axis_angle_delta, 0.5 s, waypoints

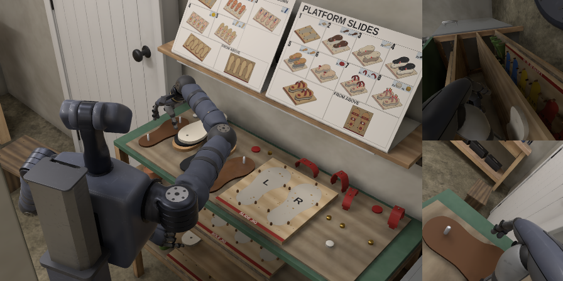R 631 107 858, 0 0 -100, 31 95 0, 91, tips 15 -6 124, 24 99 125, 6 100 125, -10 40 66, -21 39 60. L 367 -30 523, 74 -37 -56, 45 89 0, 67, tips 15 9 124, 15 -102 125, 6 -44 75, -10 -40 66, -21 -39 60. Base. Camera -837 -717 1991, 74 32 -59, 39 -92 -1

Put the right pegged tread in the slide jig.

right position: -0.2 0.0 -2.8; gripper: 9.0; thumb: 0.0 0.0 0.0; ring: 0.0 0.0 0.0; little: 0.0 0.0 0.0
left position: 0.0 0.0 0.0; gripper: 6.6; thumb: 0.0 0.0 0.0; index: 0.0 0.0 0.0; middle: 0.1 0.0 0.1; ring: 0.0 -0.1 0.0; little: 0.0 0.0 0.0
base: 0.0 0.0 0.0
